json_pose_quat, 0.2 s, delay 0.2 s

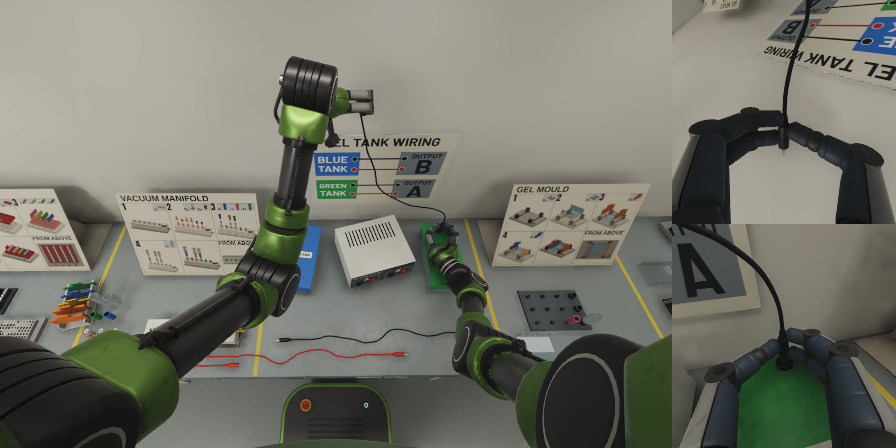R 651 -360 949, 97 -18 -16, -18 -98 2, 5, tips 0 -12 144, 12 10 146, -12 10 146. L 685 -58 1397, 55 -67 -50, 41 74 -53, 4, tips 0 11 128, 12 -9 130, -12 -10 131. Base. Head 0 57. Camera 103 -1 1828, 54 0 -84, 0 -100 0
{"right": {"position": [0.651, -0.360, 0.949], "rotation": [0.067, 0.758, -0.062, 0.646], "gripper": 0.005, "thumb": [0.000, -0.012, 0.144], "index": [0.012, 0.010, 0.146], "middle": [-0.012, 0.010, 0.146]}, "left": {"position": [0.685, -0.058, 1.397], "rotation": [0.356, 0.094, 0.862, -0.349], "gripper": 0.004, "thumb": [0.000, 0.011, 0.128], "index": [0.012, -0.009, 0.130], "middle": [-0.012, -0.010, 0.131]}, "base": [0.000, 0.000, 0.000], "head": [0.000, 1.001]}

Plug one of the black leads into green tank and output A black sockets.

{"right": {"position": [0.650, -0.359, 0.936], "rotation": [0.066, 0.761, -0.063, 0.643], "gripper": 0.000, "thumb": [0.000, 0.019, 0.125], "index": [0.012, -0.018, 0.130], "middle": [-0.012, -0.017, 0.131]}, "left": {"gripper": 0.000, "thumb": [0.000, 0.002, 0.122], "index": [0.012, -0.002, 0.126], "middle": [-0.012, -0.002, 0.126]}, "head": [0.001, 1.001]}
